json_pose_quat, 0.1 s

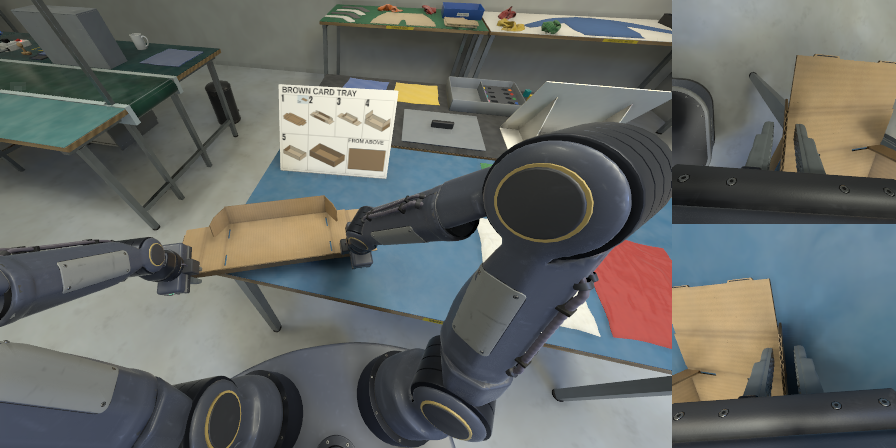R 398 -105 34, 32 1 -95, -95 -2 -32, 22. L 384 325 35, 32 1 -95, 95 3 32, 22. Base. Camera 47 -9 625, 62 -8 -78, -13 -99 0
{"right": {"position": [0.398, -0.105, 0.034], "rotation": [0.116, -0.707, 0.689, -0.112], "gripper": 0.022}, "left": {"position": [0.384, 0.325, 0.035], "rotation": [0.112, 0.686, 0.710, 0.115], "gripper": 0.022}, "base": [0.000, 0.000, 0.000]}

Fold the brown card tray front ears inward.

{"right": {"gripper": 0.018}, "left": {"gripper": 0.018}}
